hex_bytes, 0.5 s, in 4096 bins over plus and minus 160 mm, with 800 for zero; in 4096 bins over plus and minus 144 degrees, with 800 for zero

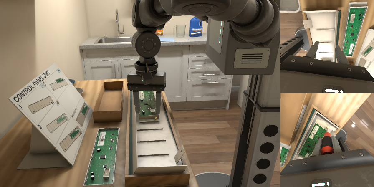R 38 308 1165, 2 100 0, 65 -1 76, 28. L 14 316 626, 1 100 -1, -98 1 22, 55. Base. Camera 516, -1 38 92, 100 3 0

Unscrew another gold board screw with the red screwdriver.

7FA7E97FC8047FA474FFF80080080080080080080A800800800
